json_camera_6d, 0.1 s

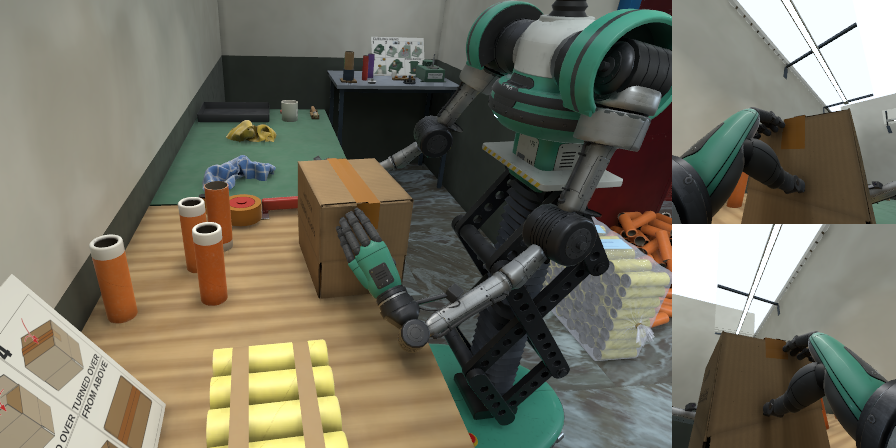R -2 -104 1141, 21 46 -86, -43 -75 -51, 88, tips 15 -5 124, 21 98 126, 3 99 125, -13 99 122, -28 99 105. L 60 20 900, -23 -47 85, 42 74 52, 89, tips 15 5 124, 21 -98 125, 4 -98 124, -12 -99 122, -27 -95 107. Base. Camera 599, 4 -88 -47
{"right": {"position": [-0.002, -0.104, 1.141], "rotation": [0.879, -0.476, -0.039, -0.428, -0.749, -0.505], "gripper": 0.088, "thumb": [0.015, -0.005, 0.124], "index": [0.021, 0.098, 0.126], "middle": [0.003, 0.099, 0.125], "ring": [-0.013, 0.099, 0.122], "little": [-0.028, 0.099, 0.105]}, "left": {"position": [0.060, 0.020, 0.900], "rotation": [0.880, -0.475, -0.025, 0.416, 0.744, 0.523], "gripper": 0.089, "thumb": [0.015, 0.005, 0.124], "index": [0.021, -0.098, 0.125], "middle": [0.004, -0.098, 0.124], "ring": [-0.012, -0.099, 0.122], "little": [-0.027, -0.095, 0.107]}, "base": [0.000, 0.000, 0.000]}

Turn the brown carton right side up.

{"right": {"position": [-0.001, -0.102, 1.138], "rotation": [0.878, -0.478, -0.034, -0.425, -0.743, -0.517], "gripper": 0.087, "thumb": [0.015, -0.005, 0.124], "index": [0.021, 0.098, 0.126], "middle": [0.004, 0.098, 0.126], "ring": [-0.013, 0.099, 0.122], "little": [-0.027, 0.099, 0.105]}, "left": {"position": [0.060, 0.019, 0.904], "rotation": [0.880, -0.473, -0.027, 0.418, 0.747, 0.517], "gripper": 0.088, "thumb": [0.016, 0.005, 0.124], "index": [0.021, -0.098, 0.125], "middle": [0.004, -0.099, 0.125], "ring": [-0.012, -0.099, 0.121], "little": [-0.028, -0.099, 0.105]}, "base": [0.000, 0.000, 0.000]}
